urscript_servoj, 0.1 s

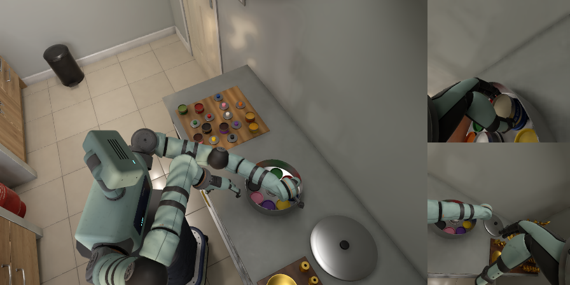R joints 144 46 -88 109 -110 97 -117, 405 20 367, 0 0 -100, 100 0 0, 81, tips 13 -10 103, 18 89 104, 3 90 105. L joints 77 17 -42 42 55 -114 127, 683 181 53, 0 0 -100, -49 -87 0, 46, tips 13 -10 104, 18 -68 105, 4 -69 105. Torso joints 228. Base. Camera 489 -365 1232, -12 55 -82, 99 8 -9
servoj([2.5082, 0.7992, -1.5396, 1.8973, -1.9198, 1.6999, -2.0450]) # right
rq_move(0) # right
set_thumb([0.013, -0.010, 0.103]) # right
set_index([0.018, 0.089, 0.104]) # right
set_middle([0.003, 0.090, 0.105]) # right
servoj([1.3489, 0.2990, -0.7260, 0.7270, 0.9544, -1.9935, 2.2193]) # left
rq_move(110) # left
set_thumb([0.013, -0.010, 0.104]) # left
set_index([0.018, -0.068, 0.105]) # left
set_middle([0.004, -0.069, 0.105]) # left
set_torso([0.228])
set_base([0.000, 0.000, 0.0000])

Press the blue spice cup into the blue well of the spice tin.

servoj([1.3393, 0.2936, -0.7356, 0.7153, 0.9395, -1.9647, 2.2141]) # left
rq_move(155) # left
set_thumb([0.013, -0.014, 0.104]) # left
set_index([0.018, -0.066, 0.105]) # left
set_middle([0.004, -0.068, 0.105]) # left
set_base([0.000, 0.000, -0.0003])
